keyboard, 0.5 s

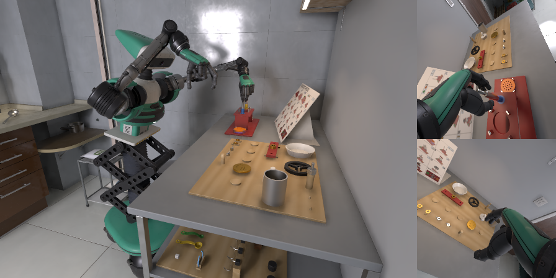R -28 118 901, 5 100 -2, 95 -5 -29, 79, tips 15 0 124, 24 93 126, 7 94 125, -10 40 66, -21 39 60. L 204 254 1365, 0 100 1, -17 -1 98, 25, tips 15 -27 124, 23 -66 125, 6 -67 125, -10 -41 65, -22 -40 58. Base. Camera 447, 0 35 94, 100 0 0

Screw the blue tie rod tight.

L> r1 w1 q56 ring 0 1 1 little 1 1 1
